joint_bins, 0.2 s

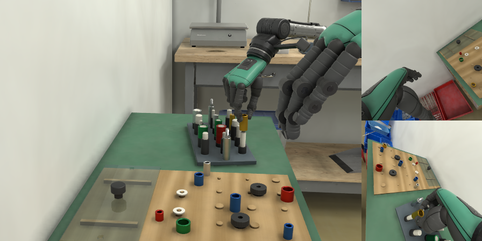R joints 134 87 -111 125 98 -60 -4, 462 -257 928, 0 -1 -100, 75 66 0, 7, tips 15 32 124, 16 63 125, 7 45 63, -10 43 56, -22 42 51. L joints 108 79 -52 122 88 -99 41, 440 295 1094, 0 1 -100, -100 1 0, 96, tips 15 12 123, 21 -106 124, 4 -106 125, -13 -107 122, -28 -104 102. Torso joints 161. Base. Camera 603 702 1227, 1 -95 -31, -100 -1 1

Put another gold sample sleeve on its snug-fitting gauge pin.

128 128 128 128 128 128 128 0 128 128 128 128 128 128 128 128 129 128 128 129 128 128 128 128 128 128 128 128 128 128 255 128 128 128 128 128 128 128 128 128 128 128 128 128 128 128 128 128 128 128
